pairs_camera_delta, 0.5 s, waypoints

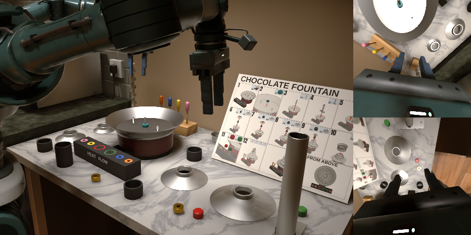R 81 -29 726, 7 96 28, -42 28 -86, 63. L -150 -172 1257, -4 98 21, -97 -8 22, 40. Base. Camera 487, 1 -95 -32

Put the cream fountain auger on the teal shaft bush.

R: position x=+0 y=+0 z=+0 | L: position x=-39 y=-118 z=+111 rotation rx=+6.3 ry=+0.5 rz=-1.5
